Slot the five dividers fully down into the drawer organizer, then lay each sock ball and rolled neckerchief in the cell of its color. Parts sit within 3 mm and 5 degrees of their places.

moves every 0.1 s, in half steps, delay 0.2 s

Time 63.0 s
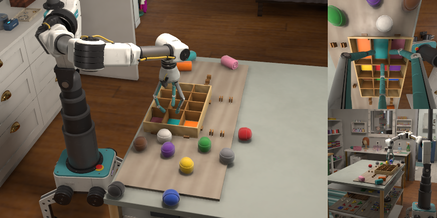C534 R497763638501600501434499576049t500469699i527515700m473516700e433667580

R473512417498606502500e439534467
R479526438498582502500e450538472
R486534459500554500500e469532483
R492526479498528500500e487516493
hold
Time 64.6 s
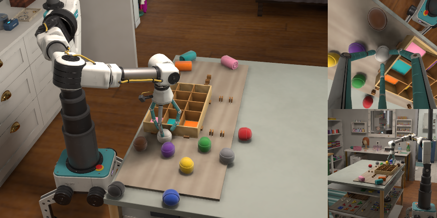C534 R491774616500600500522500598049t500469699i527515700m473516700e418676571

hold
hold
Rt500505500i495497500m504497500
hold
Rt500505500i495497500m504497500
Rt500501500i497498499m503499499
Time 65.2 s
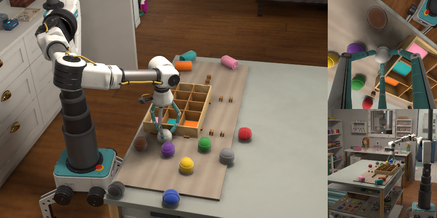C534 R491775616500600500522500598045t500472699i525514700m475515700e418677571

Rt500505498i491495497m508496497
Rt500510497i486492495m514493496
R498496504t500511497i485492495m515492496
R498494504
R498490504
R498486502
R498476502
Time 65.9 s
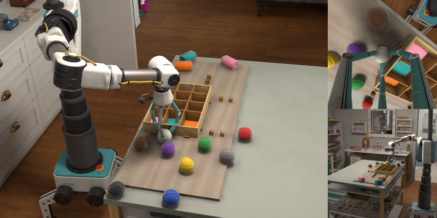C534 R490775616500600500522500598040t500474699i523513699m477513699e418677571

R498462502
R501438508500496500500
R508412519500490500500
R522410544500476500500
R539432578500458500500e560462531
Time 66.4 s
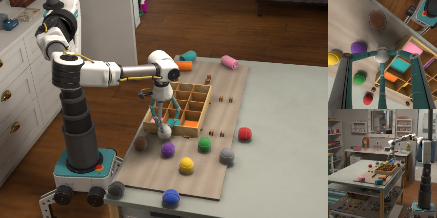C534 R491768617500600500521500598039t500475699i523512699m477513699e417675570

R553462603500442500500
R560482618498434500500
R562492620500432500500
R560496622500432498500
R562498620500432498500e596494577
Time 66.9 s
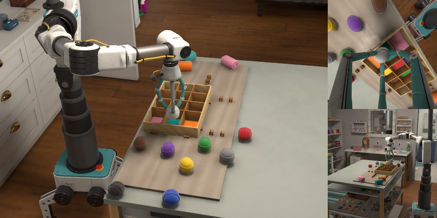C534 R501757635500600500485500599038t500475699i522512699m478513699e431668578

R562498620500432498500e591492582
R562498620500432498500
R562498620500434498500
R562496622500434498500
R560496620500432500500
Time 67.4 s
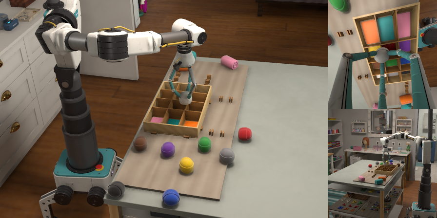C534 R514757660500600500439500579038t500475699i522512699m478513699e452666595

R560498620500432500500
R560502620502432498500
R553506605502442498500
R537516578500456498500
R522516546500474498500
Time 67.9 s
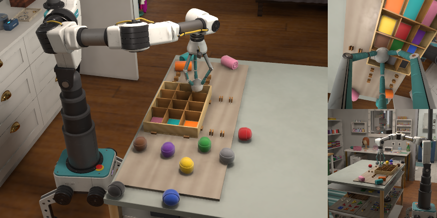C534 R528757685499600500408499540038t500475699i522512699m478513699e469669618

hold
hold
hold
R498498502
hold
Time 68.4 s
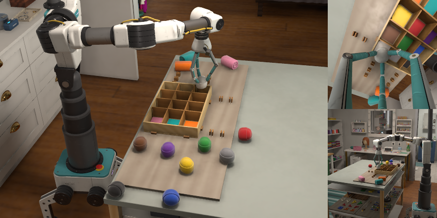C534 R533760693500600500403500525038t500475699i522512699m478513699e474672628

R498500502
R498514502
R498530502
R498548500
R496558500
R496558500
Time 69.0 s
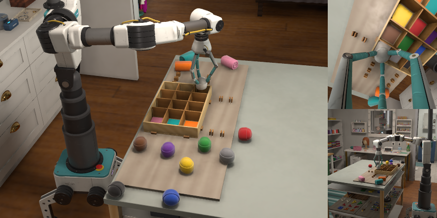C534 R533761693500600500403500525038t500475699i522512699m478513699e474673627

R496550502
R498530502500502498500
hold
R498502502
hold
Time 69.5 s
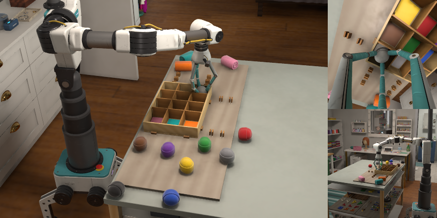C534 R532773693500600500403500525038t500475699i522512699m478513699e474679628

hold
Rt500505499i494496498m506496498
Rt500501500i501500500m501500500
Rt500499500m499501500
Rt500498500i502501500m499501500
Rt500497500i502501500m499501500
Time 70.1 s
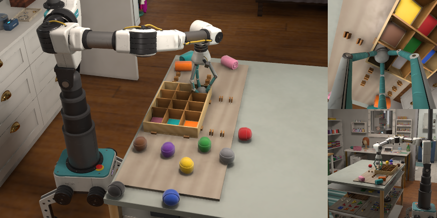C534 R532774693500600500403500526040t500474699i522513699m476513699e474680628

Rt500497500i503501500m499501500
Rt500496500i504501500
R500498500500500500500
Ri505502501m498501500
Rt500495501
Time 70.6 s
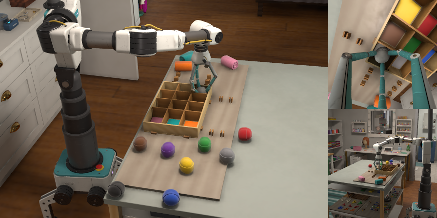C534 R532774693500600500403500526041t500473698i523513698m476514699e474680628

R500486500i506502501
R500468500t500494501e498478500
R500448482m498501500e493472485
R496438449500498500500i505501501e481466460
R495446413500496500500t500501500i499500500
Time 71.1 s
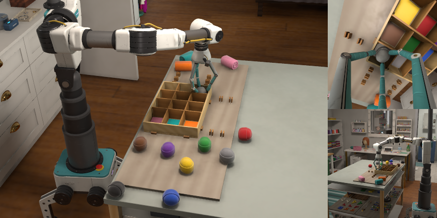C534 R532773693500600500403500526046t500470699i525515699m475515699e474679628

R496464385500494500500
R495484371500494500500
R496494365500494500500
R496496365500494500500
R496496365498494500500
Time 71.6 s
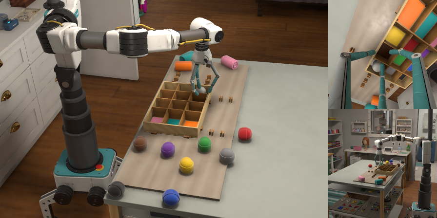C534 R532763672500600501403500523049t500469699i527515699m473515699e468673614

R493496367498494500500
R495498367498494500500
R496498365498494500500e453508444
R496498365500494500500e456506450
R496496365500494500500
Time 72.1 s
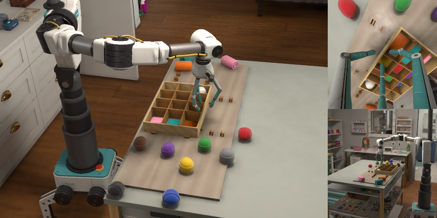C534 R531763642500600500402500518049t500469699i527515699m473515699e456675598

R493498367500494500500
R493502371498494500500
R495510377498494500500
R497518399498494500500
R498530432
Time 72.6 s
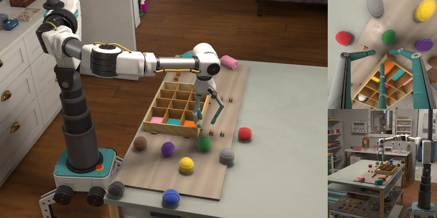C534 R530764616500600501401500514049t500469699i527515699m473515699e446676587

R497528464
R497518486
hold
hold
hold
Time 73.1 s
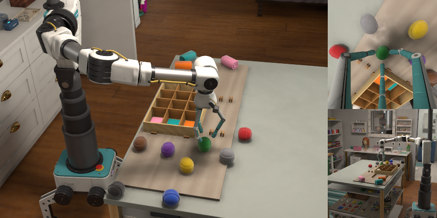C534 R530769601500600500401500512049t500469699i527515699m473515699e443680584

hold
hold
hold
R500496504
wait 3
R496508504
R494520505
R494530505
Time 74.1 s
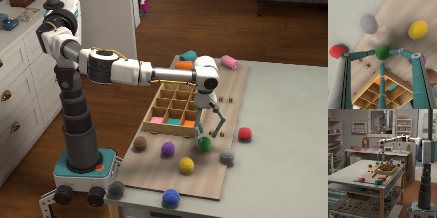C534 R530769601500600500401500512049t500469699i527515699m473515699e443680584

R496530504
R496520502
R498508502
hold
hold
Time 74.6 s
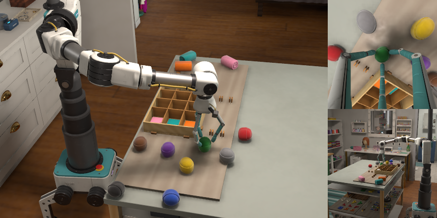C534 R530775601500600500401500512049t500469699i527515699m473515699e443682584

hold
Rt500504500i496498500m504498500
hold
Rt500504500i496498500m504498500
Rt500504500i500501500m504498500
Ri501501500m499500500
Rt500502500i495497499m504498499
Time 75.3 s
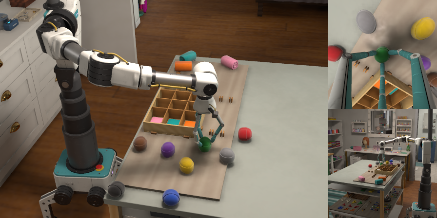C534 R530775601500600500401500512043t500473699i524514699m476514699e443682584

Rt500505498i489494497m509494497
Rt500509497i485491496m516491495
Rt500510497m514492496
R498494502i488493497
R498490502
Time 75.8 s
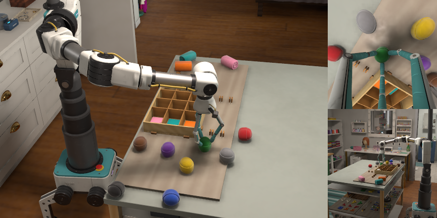C534 R530775601500600500401500512039t500475699i523513699m477513699e443682584

R498486502
R498476504
R498458504
R495434512e498474500
R492408525e494460499
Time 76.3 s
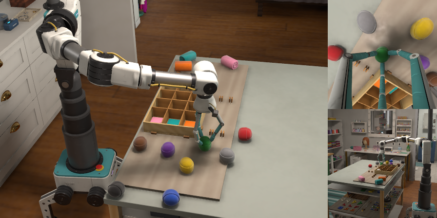C534 R530774601500600500401500512038t500475698i522513699m478513699e443682584

R483410557500502500500e496458502
R474432592500504500500t500508498i488495496m512492496
R468464620500506502500
R464484633500506502500
R464494637500506502500
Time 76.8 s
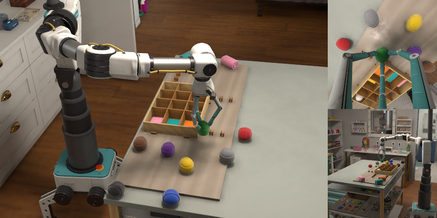C534 R528758609501600500401501513037t500476698i522512699m478513699e442674584

R462496639500506500500
R462496639500508500500e532488529
R464496639e537484537
R464498639502506500500
R462498639502506502500
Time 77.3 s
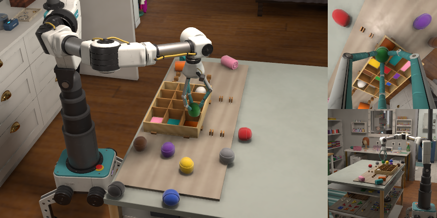C534 R521757635500600499401500517037t500475698i521513699m478512699e447671589

R462498637502508500500
R464500637
R467506622500506500500i490494497
R474514594
R483514559e521502530
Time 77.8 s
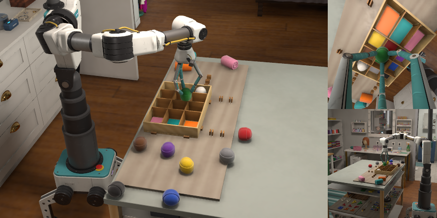C534 R513757667500600500403500522037t500475698i521513698m478512699e457668600

R490508527502502500500
R495502510
hold
hold
hold
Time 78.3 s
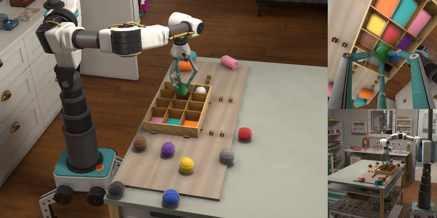C534 R510759680500600500403500525037t500475698i521513698m478512699e462668607

hold
hold
R500498500
hold
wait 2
R498514502t499509498i491494498m513492496
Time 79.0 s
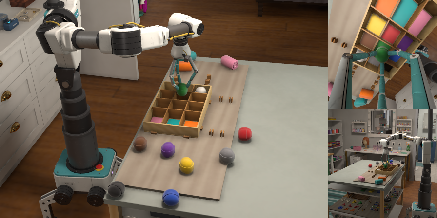C534 R510759680500600500403500525037t500475698i521513698m478512699e462668607

R498530504
R496550504498498500500
R498558504
R498558502
R498548502
R498532502
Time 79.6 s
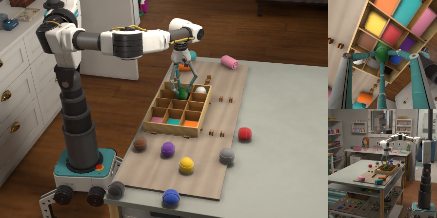C534 R510767680500600500403500524037t500476698i522512699m478512699e463672607

hold
hold
hold
hold
Rt500504499i495497499m507495498
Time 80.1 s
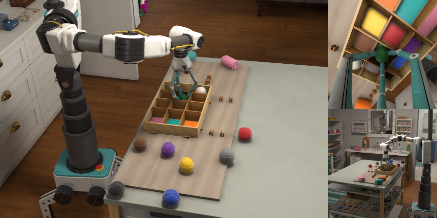C534 R510774680500600500403500524037t500476698i522512699m478512699e464675608

Rt500501500i499500500m500500501
Rt500499500i501500500m499500500
Rt500498500i501501500m499501500
Rt500498500i502501500m499501499
Rt500498500i502501500m498501500
Rt500498500
Rt500497500i502501500
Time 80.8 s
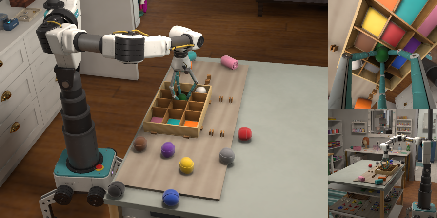C534 R510774680500600500403500524041t500474699i524513699m476513699e464675608

Ri503501500
Rm498501500
R498488502t500497500
R498472502i503501500
R495454486t500497500i503501500
